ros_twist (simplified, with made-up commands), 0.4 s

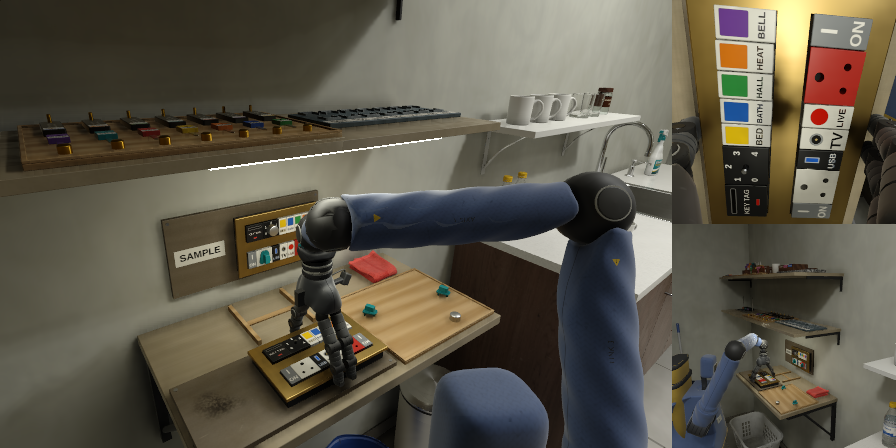R 467 141 43, -3 -1 -100, -89 -46 3, 152, tips 0 -92 176, 15 92 177, -15 92 177. Base. Camera -209 233 602, 91 -17 -38, -17 -98 2

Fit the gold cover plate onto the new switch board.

twist: {linear: {x: -0.002, y: 0.001, z: 0.045}, angular: {x: 0.00, y: 0.00, z: 0.00}}
gripper: {position: 0.152}
thumb: {thumb_x: 0.000, thumb_y: 0.000, thumb_z: 0.000}
index: {index_x: 0.000, index_y: 0.000, index_z: 0.000}
middle: {middle_x: 0.000, middle_y: 0.000, middle_z: 0.000}
cmd_vel: {linear: {x: 0.000, y: 0.000}, angular: {z: 0.000}}
